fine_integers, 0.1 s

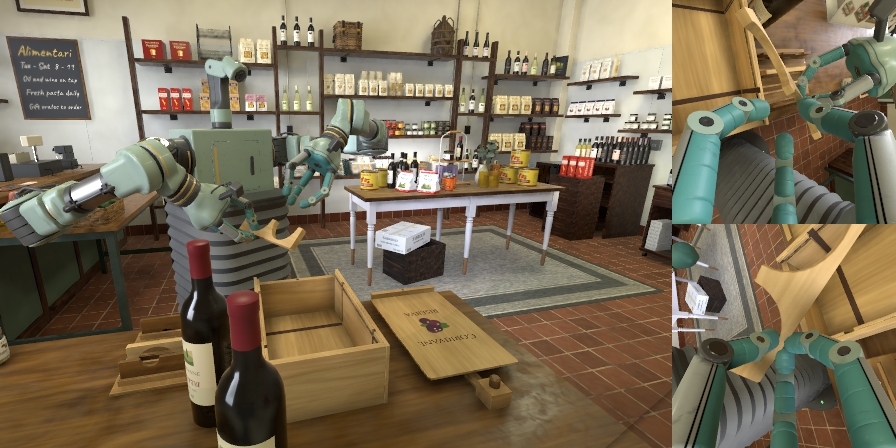R 479 -191 1063, 5 76 -65, -1 -65 -76, 4, tips 0 -13 146, 7 5 145, -6 5 145. L 524 -102 1134, -1 -70 -71, -2 -71 70, 31, tips 0 24 147, 20 -11 147, -20 -11 147. Base. Camera 1124 -564 1282, -69 67 -27, 70 72 0
47936,-19079,106293,-22779,381,-500,365,0,-1293,14645,709,478,14458,-645,474,14513,52438,-10150,113428,23613,-293,-9,3087,0,2375,14689,2032,-1136,14687,-2033,-1136,14688,0,0,0

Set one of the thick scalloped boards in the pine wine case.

47948,-19092,106294,-22789,380,-505,0,0,305,13751,498,-611,14057,-231,-716,13994,52496,-11679,111889,23613,-287,-14,3120,0,2378,14687,2062,-1145,14698,-2062,-1144,14698,-1,-1,-1
